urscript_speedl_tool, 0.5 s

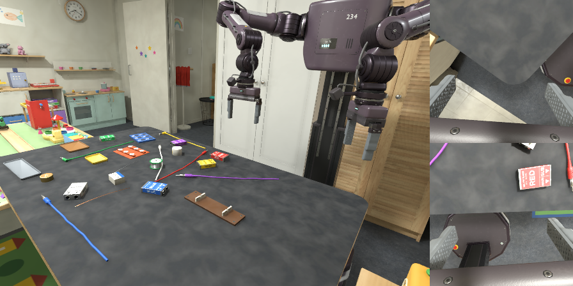R 118 214 915, 0 100 0, -80 0 60, 110. L 398 215 606, 0 100 0, 12 0 99, 110. Base. Camera 402, 1 33 94, 100 -3 0

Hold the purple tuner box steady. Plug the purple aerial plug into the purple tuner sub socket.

speedl(in_tool([0.003, 0.004, 0.002, 0.00, 0.00, 0.00]), a=5) # right
rq_move(0) # right
speedl(in_tool([0.005, 0.000, 0.001, 0.00, -0.01, 0.00]), a=5) # left
rq_move(0) # left
set_base([0.116, -0.186, -0.182])
